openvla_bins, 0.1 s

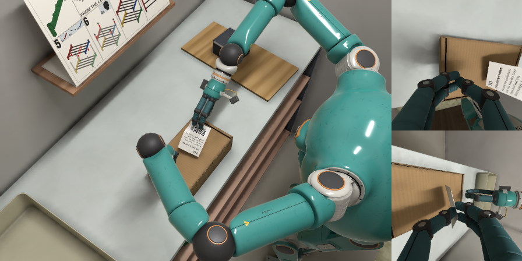R 11 -24 1230, -42 89 19, -29 7 -95, 0, tips 0 -8 145, 12 4 146, -12 6 145. L -81 117 1213, 15 32 94, 55 -81 19, 0, tips 0 5 144, 12 -3 146, -12 -3 146. Base. Camera 1195, 0 -57 -82

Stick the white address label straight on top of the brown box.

125 131 127 124 132 130 0 128 128 128 128 128 128 128 128 128 128 128 128 128 128 128 0 128 128 128 128 128 128 128 128 128 128 128 128
